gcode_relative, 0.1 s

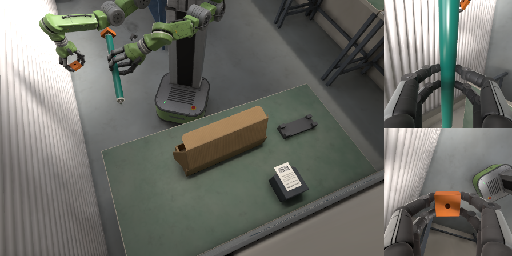R 487 -498 956, 0 4 -100, -87 50 2, 43, tips 19 -30 146, 18 29 146, -18 28 146, -18 -30 146. L 636 -156 1183, 34 -76 -55, -33 45 -83, 22, tips 19 19 145, 18 -20 145, -18 -19 145, -18 19 145. Base. Camera 1257 276 1936, -48 -6 -88, -21 98 4

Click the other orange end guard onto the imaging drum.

T1 G91 G1 X0.8 Y-0.3 Z-0.5 A0.0 B0.0 C0.0 S28.0
T2 G91 G1 X0.9 Y-0.3 Z-0.5 A0.0 B0.0 C0.0 S7.8
M100 (base) 18.9 -6.3 2.5
